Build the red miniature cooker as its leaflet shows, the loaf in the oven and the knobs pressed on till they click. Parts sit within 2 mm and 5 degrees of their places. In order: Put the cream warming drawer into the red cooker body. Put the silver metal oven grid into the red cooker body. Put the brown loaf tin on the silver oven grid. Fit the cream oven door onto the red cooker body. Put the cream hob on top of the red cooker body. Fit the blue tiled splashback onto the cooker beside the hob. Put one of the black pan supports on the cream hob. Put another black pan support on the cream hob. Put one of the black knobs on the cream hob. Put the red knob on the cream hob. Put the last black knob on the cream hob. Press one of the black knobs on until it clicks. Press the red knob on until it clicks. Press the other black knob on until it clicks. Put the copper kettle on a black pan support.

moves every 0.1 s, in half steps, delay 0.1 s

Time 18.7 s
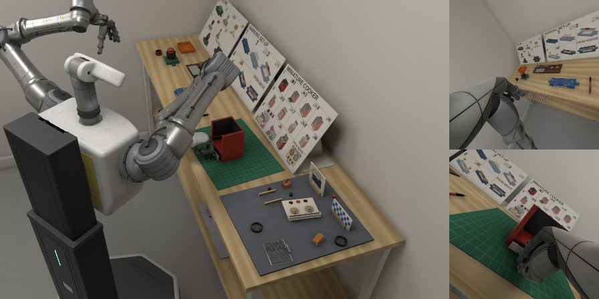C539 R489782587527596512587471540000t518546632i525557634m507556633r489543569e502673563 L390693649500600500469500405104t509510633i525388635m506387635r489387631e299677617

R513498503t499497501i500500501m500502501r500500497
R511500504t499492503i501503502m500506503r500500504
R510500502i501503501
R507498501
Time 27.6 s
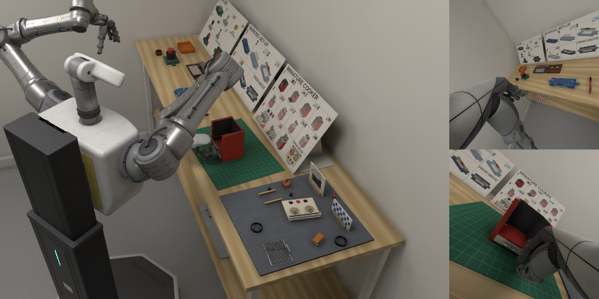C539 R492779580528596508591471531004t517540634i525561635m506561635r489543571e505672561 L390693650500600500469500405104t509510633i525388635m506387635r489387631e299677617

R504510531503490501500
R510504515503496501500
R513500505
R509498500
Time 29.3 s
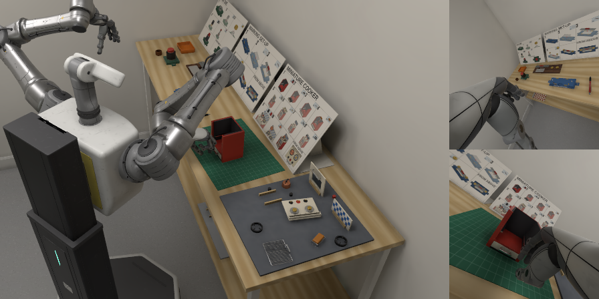C539 R489770575528596508593471523017t516534634i525567635m507568636r489543571e507667557 L390693649500600500469500405104t509510633i525388635m506387635r489387631e299677618

R536486411498558501500e527484473
R536488415498562501500e531484467
R536490420499564503500e547496455
R537494421499564503500
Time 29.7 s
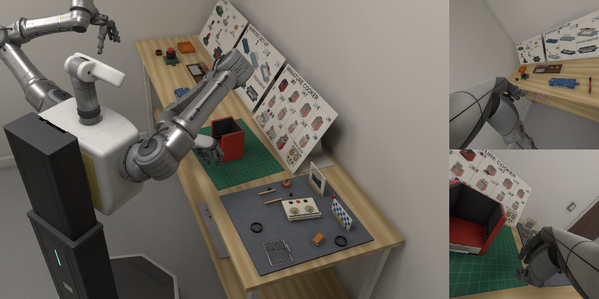C539 R497766555528596496594472482017t516534634i525567635m507568636r489543571e514665551 L390693649500600500469500405104t509510633i525388635m506387635r489387631e299677617

R538496423499564503500
R538496428499564503500
R538496428499566503500
R539498429501566502500
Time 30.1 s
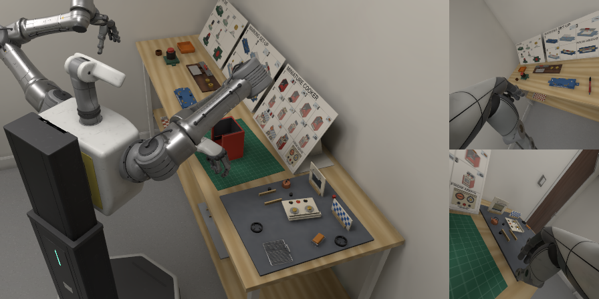C539 R505765539520597485576474440017t516534634i525567635m507568636r489543571e528666537 L390693649500600500469500405104t509510633i525388635m506387635r489387631e299677617

R539498429500564500500
R540498431500564500500
R539500434501564502500
R540500431501564502500
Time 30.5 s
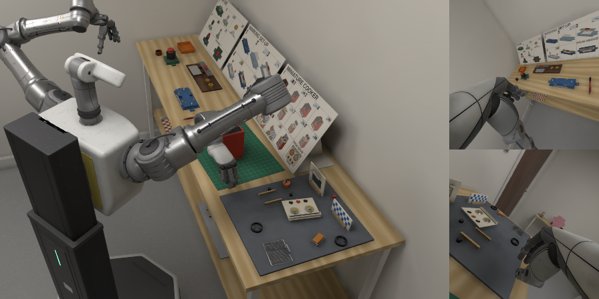C539 R513765524510597478538476411017t516534634i525567635m507568636r489543571e541668514 L390693649500600500469500405104t509510633i525388635m506387635r489387631e299677617

R540500431500564500500
R542500432502564499500
R542502432502562499500
R544502431502562499500e502532369
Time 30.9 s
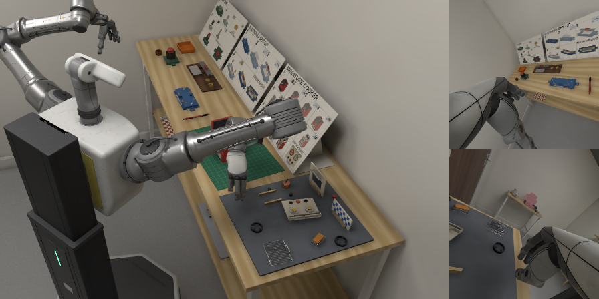C539 R522765509498597477491477403017t516534634i525567635m507568636r489543571e547670486 L390693649500600500469500405104t509510633i525388635m506387635r489387631e299677617

R546502430502562499500e493538369
R549504429502562499500e482530382
R551506428499560498500e475526392
R554508429499560498500
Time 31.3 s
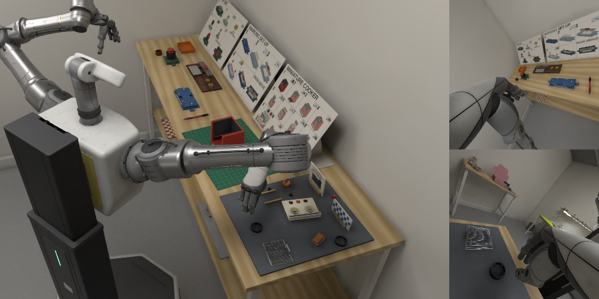C539 R532766494487598482447478418017t516534634i525567635m507568636r489543571e546677457 L390693649500600500469500405104t509510633i525388635m506387635r489387631e299677617

R557508427501558497500
R564512426501554497500
R567514429501552497500
R568514439501542497500
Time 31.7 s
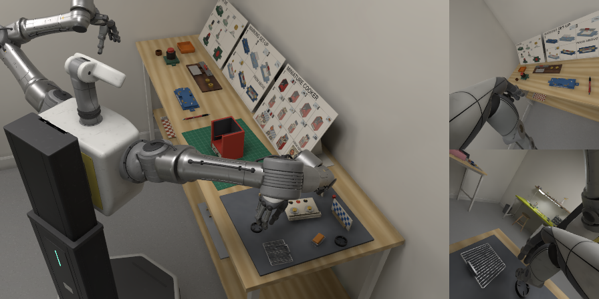C539 R544767481482598489419479445017t516534634i525567635m507568636r489543571e539681439 L390693649500600500469500405104t509510633i525388635m506387635r489387631e299677617

R562516454499532498500
R545514469498520496500
R530508483500510496500
R513502494501504497500
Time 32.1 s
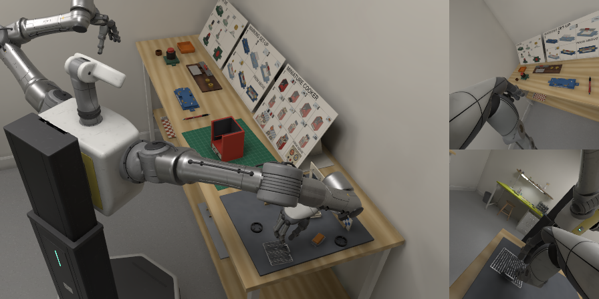C539 R559771468480598495406479474017t516534634i525567635m507568636r489543571e539682437 L390693649500600500469500405104t509510633i525388635m506387635r489387631e299677617

R502500499
hold
hold
R496514502
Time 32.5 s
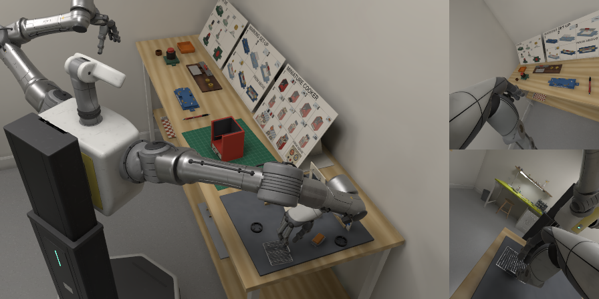C539 R561772467480598496405480475017t516534634i525567635m507568636r489543571e539683437 L390693649500600500469500405104t509510633i525388635m506387635r489387631e299677617

R496530500
R497532499498502501500
R497528499
R497524499e507516505
